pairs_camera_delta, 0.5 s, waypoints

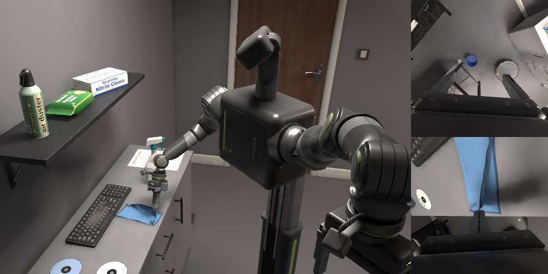R -234 319 1724, -13 99 0, 33 5 94, 1. L 216 227 542, -1 89 45, -57 -38 73, 110. Camera 1920, 2 -89 -45

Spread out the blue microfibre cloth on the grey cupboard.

R: position x=+17 y=+25 z=+32 rotation rx=-6.0 ry=-7.9 rz=+2.6 grip=-1 | L: position x=+1 y=+0 z=+0 rotation rx=-0.1 ry=+0.0 rz=+0.1
